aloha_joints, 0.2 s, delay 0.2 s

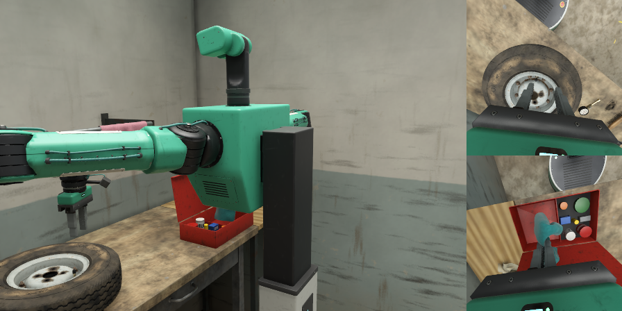R joints 94 87 -103 131 -97 83 -135, 389 -404 248, 0 -1 -100, -1 100 -1, 3. L joints 110 76 -121 132 -94 78 -99, 409 347 255, 1 0 -100, -43 90 0, 44. Torso joints 830. Base. Camera -548 971 656, 53 -83 -17, -84 -54 -2
[1.926, 1.322, -2.112, 2.300, -1.643, 1.361, -1.736, 0.40, 1.635, 1.513, -1.805, 2.294, -1.689, 1.444, -2.359, 0.03, 0.830, 0.000, 0.000, 0.000]

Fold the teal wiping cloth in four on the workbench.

[1.928, 1.322, -2.113, 2.300, -1.642, 1.362, -1.736, 0.40, 1.791, 1.404, -1.871, 2.355, -1.607, 1.490, -2.199, 0.03, 0.829, 0.000, 0.000, 0.000]
